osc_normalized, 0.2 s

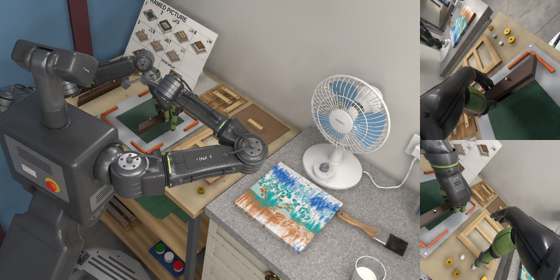R 412 -140 200, 0 0 -100, 100 0 0, 96, tips 15 -12 123, 21 106 124, 4 106 125, -13 107 122, -28 104 102. L 491 -5 82, 19 8 -98, 21 97 12, 21, tips 15 -28 124, 24 -64 126, 6 -65 125, -10 -42 56, -22 -42 51. Base. Camera -531 -720 1191, 64 32 -70, 52 -85 8

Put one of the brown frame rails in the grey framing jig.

[0.000, -0.003, 0.000, 0.000, 0.000, 0.000, -1.00, 0.000, 0.000, 0.000, 0.000, 0.000, 0.000, 0.000, 0.000, 0.000, 0.000, 0.000, 0.000, 0.000, 0.000, 0.000, -0.051, -0.194, -0.061, 0.009, 0.006, 0.015, 0.88, 0.000, 0.000, 0.000, 0.000, 0.000, 0.000, 0.000, 0.000, 0.000, 0.000, 0.000, 0.000, 0.000, 0.000, 0.000, 0.000, 0.000, 0.000]
